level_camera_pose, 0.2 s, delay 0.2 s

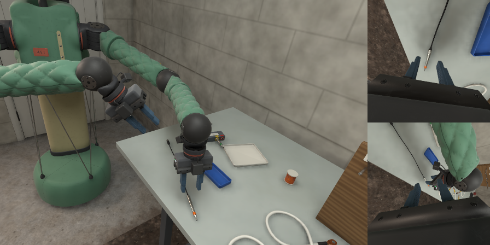R -68 372 593, 67 74 10, 74 -67 -2, 43. L 79 553 530, 4 99 -13, 96 0 28, 42. Camera 616, 5 51 86, 99 -10 0
R483593398567574510574433498043 L520638383504599487596500528042

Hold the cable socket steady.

L520642383504599487596500528039
